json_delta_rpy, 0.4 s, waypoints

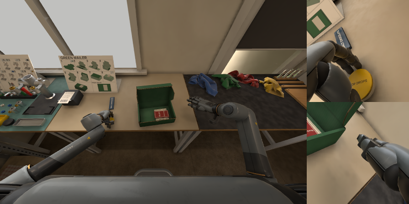R 472 -283 913, 10 3 -99, 90 42 10, 28, tips 58 103 74, 33 143 97, 6 152 102, -22 144 97. L 464 305 816, 0 0 -100, -99 -14 0, 68, tips 17 -2 124, 27 -86 125, 6 -88 125, -16 -88 121. Base. Head 0 52. Camera 125 0 1468, 61 0 -79, 0 -100 0

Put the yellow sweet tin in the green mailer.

{"right": {"position": {"x": 0.0, "y": 0.1, "z": 0.0}, "rotation": {"roll": 0.3, "pitch": -0.2, "yaw": 0.3}, "thumb": {"thumb_x": 0.0, "thumb_y": 0.9, "thumb_z": -0.1}, "index": {"index_x": -0.3, "index_y": -0.4, "index_z": 0.4}, "middle": {"middle_x": 0.0, "middle_y": -0.2, "middle_z": 0.2}, "ring": {"ring_x": -0.1, "ring_y": 0.0, "ring_z": 0.4}}, "left": {"position": {"x": -0.1, "y": 0.0, "z": -0.2}, "rotation": {"roll": 0.0, "pitch": 0.1, "yaw": 0.0}, "grip": 0.59, "thumb": {"thumb_x": 0.1, "thumb_y": -4.6, "thumb_z": 0.0}, "index": {"index_x": -0.3, "index_y": 8.0, "index_z": 0.0}, "middle": {"middle_x": 0.0, "middle_y": 7.9, "middle_z": 0.0}, "ring": {"ring_x": 0.3, "ring_y": 8.0, "ring_z": 0.0}}, "head": {"pan": -0.1, "tilt": 0.0}}
